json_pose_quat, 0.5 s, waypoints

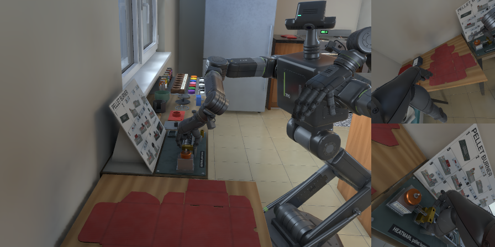R 565 14 73, -9 -25 -96, 94 -33 -1, 24, tips 15 20 124, 15 73 125, 6 45 62, -10 43 56, -22 42 51. L 328 429 334, 0 0 -100, -100 0 0, 96, tips 15 12 123, 21 -106 124, 4 -106 125, -13 -107 122, -28 -104 102. Base. Camera 922 1155 630, -27 -89 -36, -96 28 2
{"right": {"position": [0.565, 0.014, 0.073], "rotation": [0.074, 0.809, 0.572, -0.110], "gripper": 0.024, "thumb": [0.015, 0.020, 0.124], "index": [0.015, 0.073, 0.125], "middle": [0.006, 0.045, 0.062], "ring": [-0.010, 0.043, 0.056], "little": [-0.022, 0.042, 0.051]}, "left": {"position": [0.328, 0.429, 0.334], "rotation": [0.001, 0.707, -0.707, 0.000], "gripper": 0.096, "thumb": [0.015, 0.012, 0.123], "index": [0.021, -0.106, 0.124], "middle": [0.004, -0.106, 0.125], "ring": [-0.013, -0.107, 0.122], "little": [-0.028, -0.104, 0.102]}, "base": [0.000, 0.000, 0.000]}

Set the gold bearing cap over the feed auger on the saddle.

{"right": {"position": [0.568, 0.014, 0.066], "rotation": [0.074, 0.809, 0.573, -0.110], "gripper": 0.009, "thumb": [0.016, 0.040, 0.120], "index": [0.017, 0.054, 0.121], "ring": [-0.010, 0.044, 0.056], "little": [-0.021, 0.041, 0.052]}}
